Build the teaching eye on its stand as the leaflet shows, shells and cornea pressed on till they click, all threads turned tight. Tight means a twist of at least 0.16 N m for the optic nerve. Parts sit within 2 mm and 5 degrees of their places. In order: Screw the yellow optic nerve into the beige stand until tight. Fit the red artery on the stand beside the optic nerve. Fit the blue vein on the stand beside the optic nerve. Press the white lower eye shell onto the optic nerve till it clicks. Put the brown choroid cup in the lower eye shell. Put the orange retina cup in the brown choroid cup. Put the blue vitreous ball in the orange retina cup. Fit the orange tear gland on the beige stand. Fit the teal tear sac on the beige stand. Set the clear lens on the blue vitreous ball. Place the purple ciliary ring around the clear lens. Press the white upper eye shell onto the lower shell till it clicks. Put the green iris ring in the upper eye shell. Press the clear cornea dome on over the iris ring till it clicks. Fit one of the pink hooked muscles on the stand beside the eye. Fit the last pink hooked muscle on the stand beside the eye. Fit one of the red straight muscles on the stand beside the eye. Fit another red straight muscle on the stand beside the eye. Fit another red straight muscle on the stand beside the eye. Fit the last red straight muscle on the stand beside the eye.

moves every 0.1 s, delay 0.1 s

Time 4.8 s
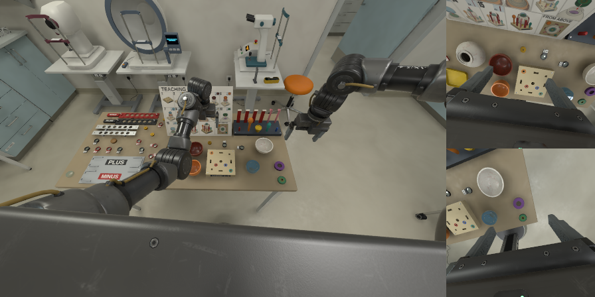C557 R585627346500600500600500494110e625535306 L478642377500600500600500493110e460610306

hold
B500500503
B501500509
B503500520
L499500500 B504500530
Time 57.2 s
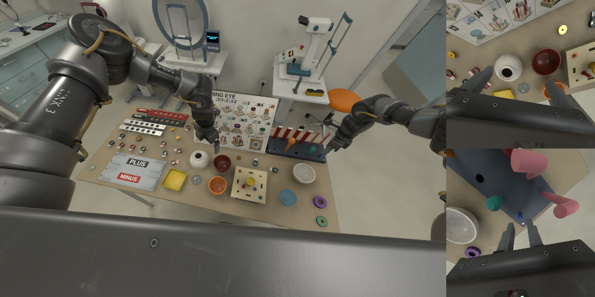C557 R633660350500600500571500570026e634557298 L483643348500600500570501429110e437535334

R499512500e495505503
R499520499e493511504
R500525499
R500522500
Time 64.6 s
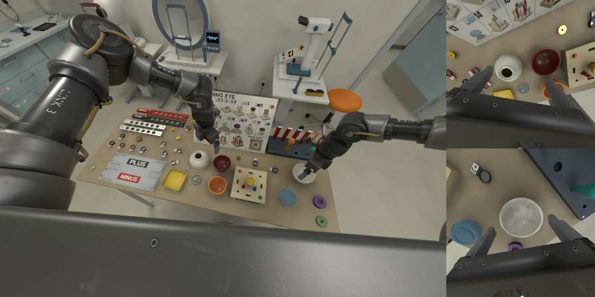C557 R601660324499600499571501571110e639554293 L483643348500600500570501429110e437535334

hold
hold
hold
hold
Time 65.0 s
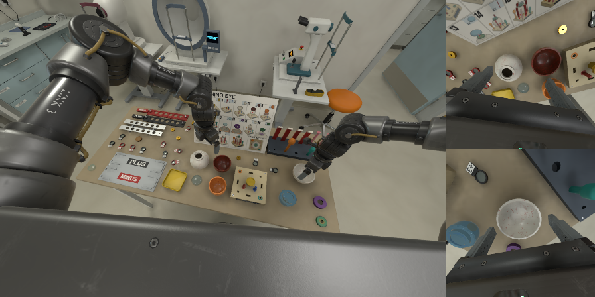C557 R602661325500600500571500571110e639555293 L484643348500600500570501429110e437536334

hold
hold
hold
R499505498
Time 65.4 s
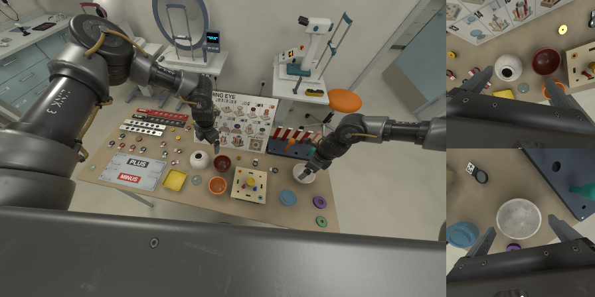C557 R602661324500600500571500571110e639555293 L484643348500600500570500429110e437535334

R499510497
R499517497
R499520498
R499518499
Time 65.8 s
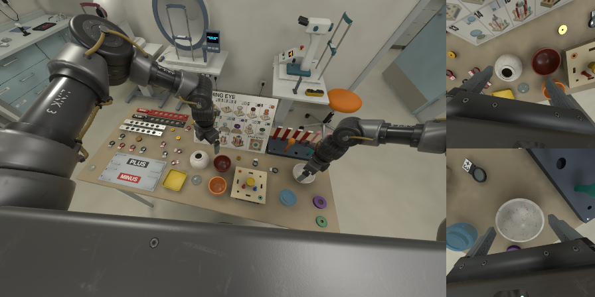C557 R602666324500600500571500571110e638557293 L483643348500600500570501429110e437535334

R500512499500500500481
R500506500
hold
hold
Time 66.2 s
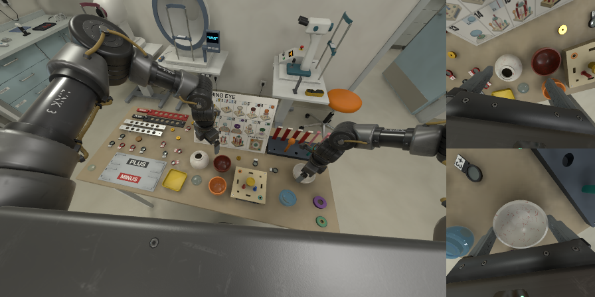C557 R602670324500600500571500571102e637560293 L484643348500600500570501429110e437535334

R500499499
R499492499
R497482499
R488469498
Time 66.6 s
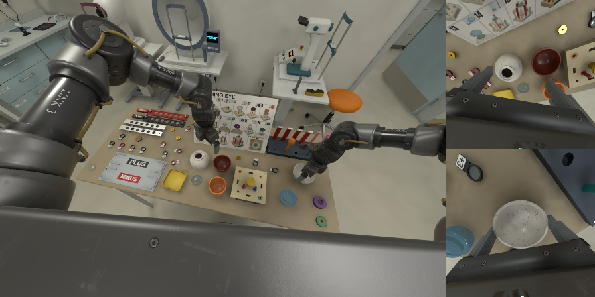C557 R601668323500600500571500571102e638560293 L483643348500600500570500429110e437535333

R475461495
R457464491e486481518
R443474488e473489529
R434485486e462495537
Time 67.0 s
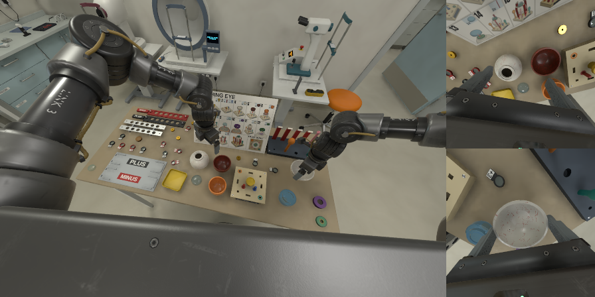C557 R590656321500600501571500570102e637554295 L483643348500600500570501429110e437536334

R430490487
R430491488
R429490488
R430490488
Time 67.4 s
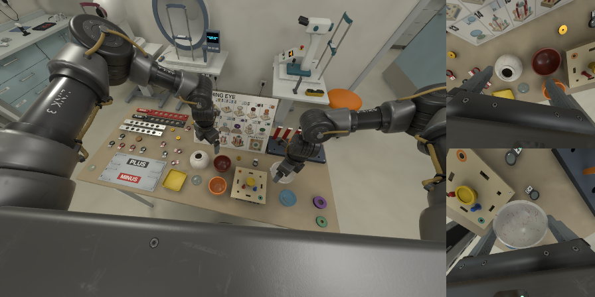C557 R565651316500600500571500570102e620553309 L483643348500600500570500429110e437535333

R432492488e434499531
R439497489
R450503492
R469508495
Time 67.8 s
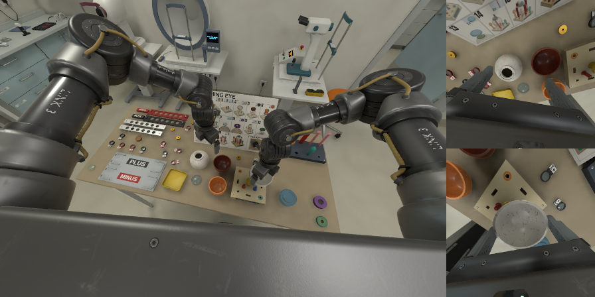C557 R540649311500600500571500571102e596553321 L484643348500600500570500429110e437535334

R486511497
R498508499
R500504500
hold
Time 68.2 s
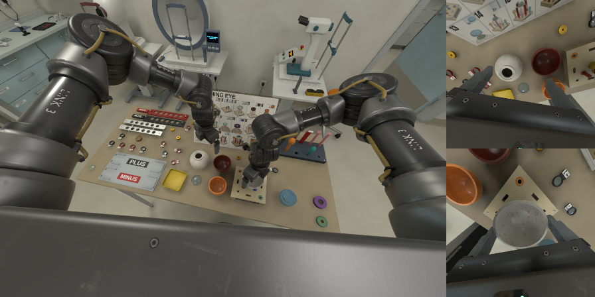C557 R534652311500600500571500571102e587557323 L483643348500600500570501429110e437535334

hold
hold
hold
hold
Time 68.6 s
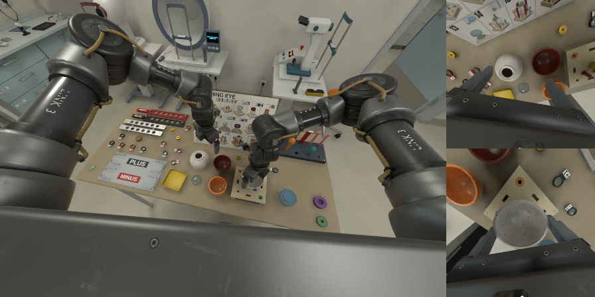C557 R534652311500600500571500571102e587557323 L484643348500600500570500429110e437535334

R500502500
R499504500
R499505500
R500505500
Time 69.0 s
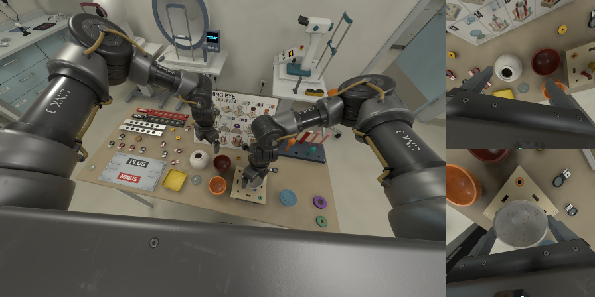C557 R534653311500600500571500571102e587558323 L483643348500600500570501429110e437535334

hold
hold
R500500500
hold
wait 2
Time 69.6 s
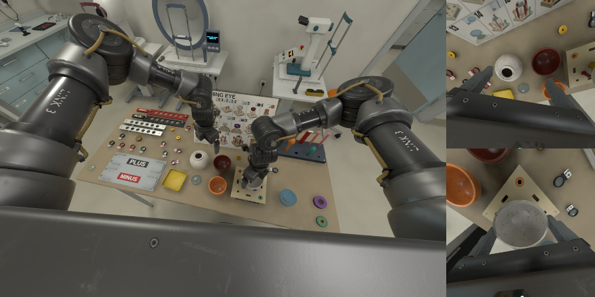C557 R534654311500600500571500571102e587559323 L484643348500600500570501429110e437535334

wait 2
R500503500
R500505500
R500508500
R500510500
R500511500
R500509500
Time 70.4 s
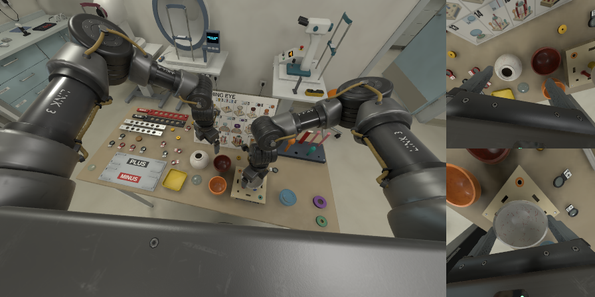C557 R534654311500600501571500571102e587559323 L484643348500600501570501429110e437535334

R500506500
R500502500
R500500500
R500498500
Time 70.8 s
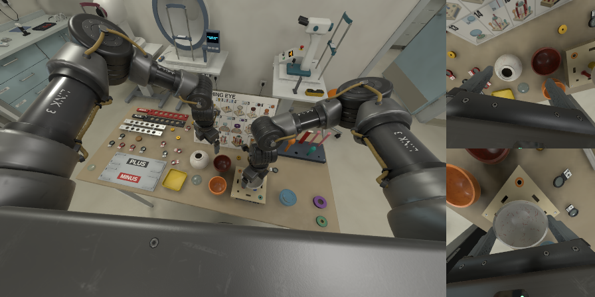C557 R534654311500600501571500570102e587559323 L484643348500600500570501429110e437535334

hold
hold
R500500500500500500500
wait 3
R500500500500500500510
hold
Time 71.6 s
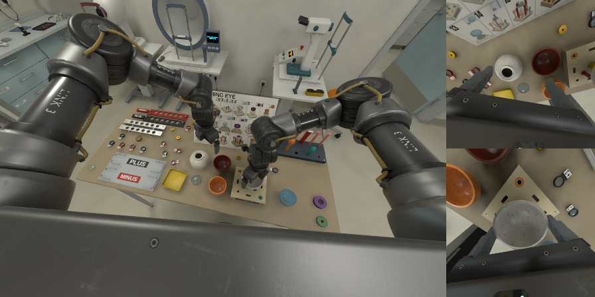C557 R534654311500600501571499570102e587559323 L484643348500600500570501429110e437535334

hold
hold
R500499499
R500492499 L504504497
R501483499499500500500 L510510493
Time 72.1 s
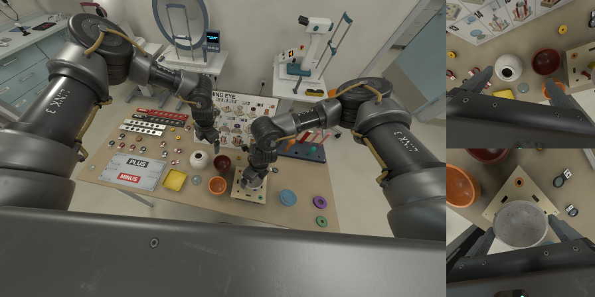C557 R534654311500600501571499570110e587559323 L484643348500600500570500429110e437535334

R506475497e507478501 L521521485
R514473492e509468500 L532530478
R531478485e525469496 L535534475
R548486480500500500460e542479488 L533532476
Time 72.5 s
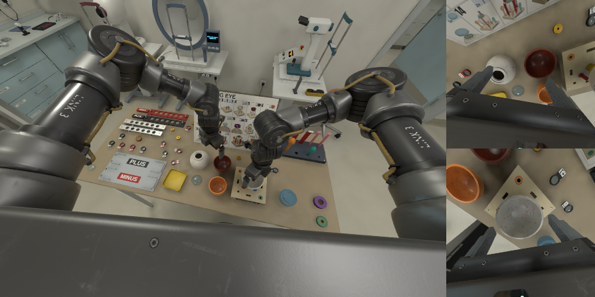C557 R536647309500600500571500570110e589552323 L491650343500600500570500429110e444541334

R562495476500500500460e561493478 L522526483e516529497
R566498476500500500460e567498470 L513516490e505522498
R568502476e571502462 L504510496e498515499
R566503477500500500472e574503453
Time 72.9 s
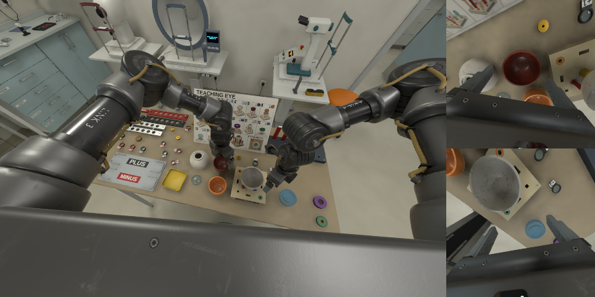C557 R556643302500600500571500570096e608546316 L499660336500600500570500429110e452552333

R560507479e565506449
R552511481
R536513487
R520513494
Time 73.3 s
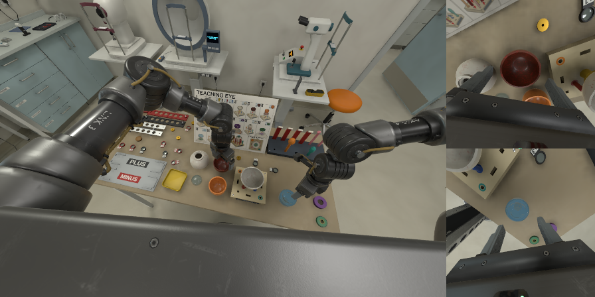C557 R580645294499600500571500570068e634549298 L500661336500600500570501429110e452554333

R506509499
hold
hold
hold
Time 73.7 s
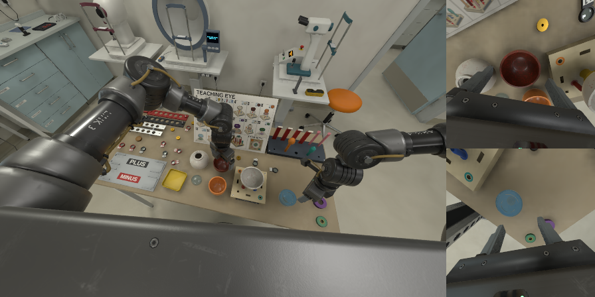C557 R585649292500600500571500570068e639551292 L500661336500600500570501429110e452554333

hold
hold
R500500500 L500508500
L500516501
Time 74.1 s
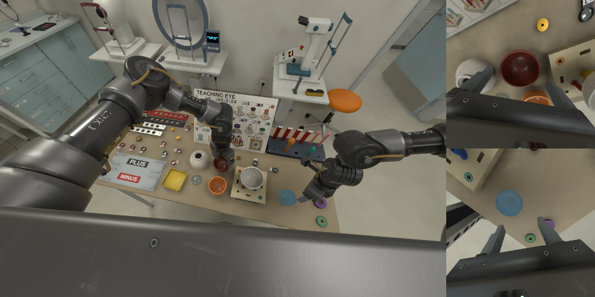C557 R585649292500600500571500570068e639551293 L500661336500600500570501429110e452554333

L500519500
L501516500500500500479e500517498
L501509500
hold
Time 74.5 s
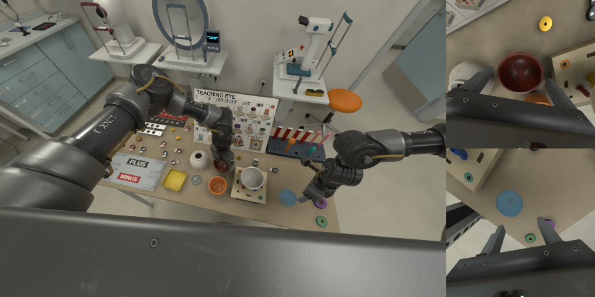C557 R585649292500600500571500570068e639551292 L500667336500600500570500429107e453558332

hold
L500499500
L500492499500500500496
L502481498
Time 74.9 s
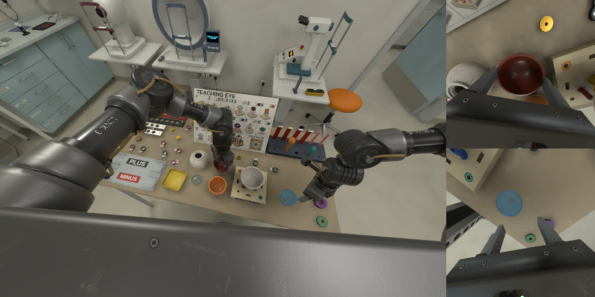C557 R585648292500600500571500570068e639551293 L500667336500600500570501429092e453560332

L508464494
L515451488
Re500499500 L525444481e514461499
L532445475e523461497
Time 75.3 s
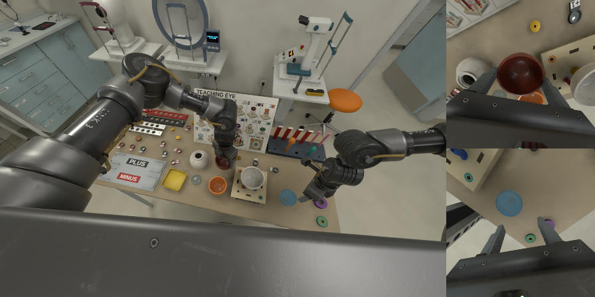C557 R585648292500600500571500570068e640551292 L504653333500600501570501429092e453552333

L540451469499500500500e533466492
L544460466
L547470463
L547479464500500500500
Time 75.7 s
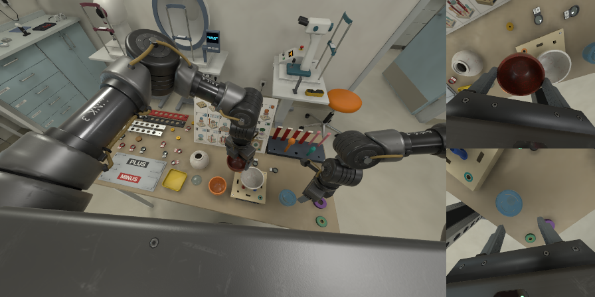C557 R585649292500600500571500570068e639552293 L519636322500600500570500429092e464540331

L539495469
L529510477
L516527487
L506535495
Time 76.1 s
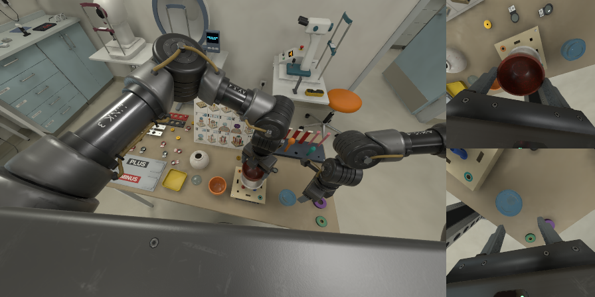C557 R585649292500600500571500570068e639552293 L533635311499600500570500429092e478540325

L500531500
L499521501
L500509500
hold
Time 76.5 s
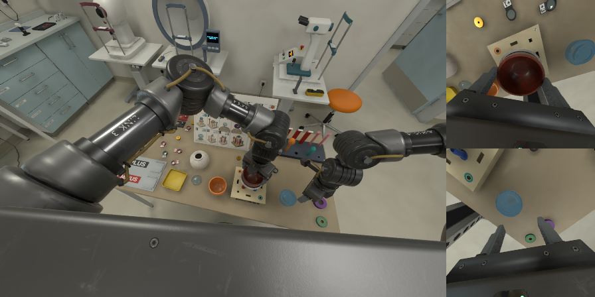C557 R585649292500600500571500570068e639551292 L534646311500600500570500429092e482548323

L500500499
hold
hold
hold
